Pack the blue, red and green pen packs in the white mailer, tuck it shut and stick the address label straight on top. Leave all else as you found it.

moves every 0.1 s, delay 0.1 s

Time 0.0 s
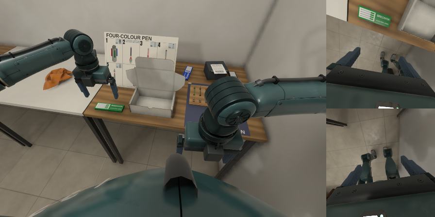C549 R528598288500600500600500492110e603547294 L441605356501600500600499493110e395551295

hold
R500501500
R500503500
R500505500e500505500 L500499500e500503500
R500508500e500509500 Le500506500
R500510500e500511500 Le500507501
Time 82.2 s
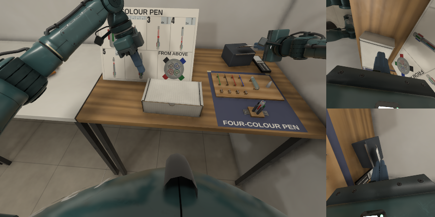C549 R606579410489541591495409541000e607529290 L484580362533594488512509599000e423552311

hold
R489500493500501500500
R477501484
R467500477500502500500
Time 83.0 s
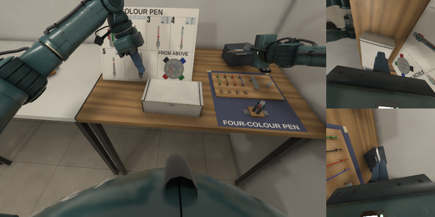C549 R588579397494540591497408540000e615527283 L484580362533594488512509599000e423551311

R457501471500503500500
R457501472
R458501472500502500500
R458501471501503500500e489499511
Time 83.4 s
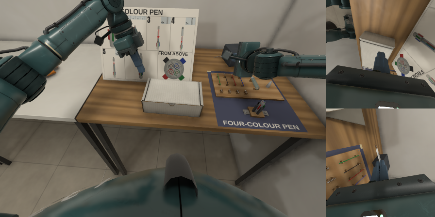C549 R569579384497540592499408540000e616528282 L484580362533594488512509599000e423551311

R458500471501503500500e485497514
R458501471500503500500e481499517
R458501472500503500500e477500519
R458501472500503500500e472502521
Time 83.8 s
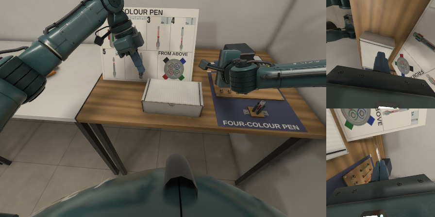C549 R550579371502539592501408539000e610527288 L484580362533594488512509599000e423551311

R458501471500503500500e470502521
R458501471500503500500e464504522
R459502471501504500500e460505522
R459504472501503500500e457508520
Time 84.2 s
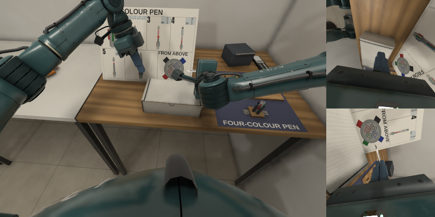C549 R532579358506538592502408538000e596528297 L484580362533594488512509599000e423551311

R461505473500503500500e457510517
R468505478e464508512
R477504484500502500500e472507508
R488502492
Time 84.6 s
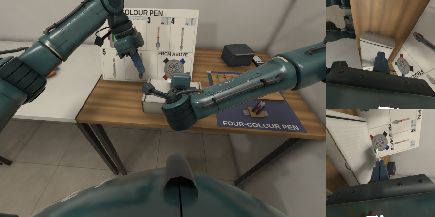C549 R515581347510538592504407538000e578532305 L484580362533594488512509599000e423551311

hold
hold
hold
R500500500
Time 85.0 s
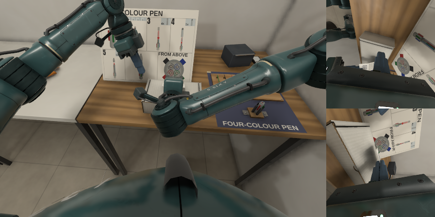C549 R512583344511538592504407538000e574534306 L484581362533594488512509599000e422552311

hold
R500505499 L506501499499500501500
R500513497499500500500 L517504497498500502500
R500517496497500501500 L528507495498500503500
R499517496495500501500 L534508494497500504500
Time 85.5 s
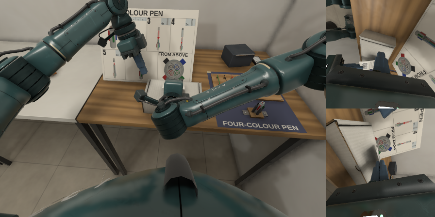C549 R512585344511538592504408538000e574535306 L488582362532594486512510599000e425552312

R500515498492500501500 L536508493497500504500
R500512500489500501500 L536509492497500504500
R500508501489500501500 L531510493497500503500
R500505500491500502500 L524510495498500502500
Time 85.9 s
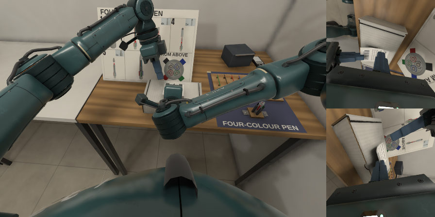C549 R512592343511549587506413549000e575538306 L503586358526595482511516598000e439551314

R500503500494500501500 L517512496
L513514497
L508513498
L504510498
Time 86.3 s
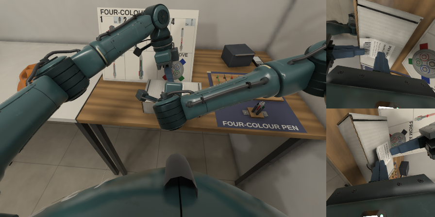C549 R512593343510557582507418557000e577539305 L512592356524595480511518598000e447554314

L501507499
L500507500
L500505501
hold
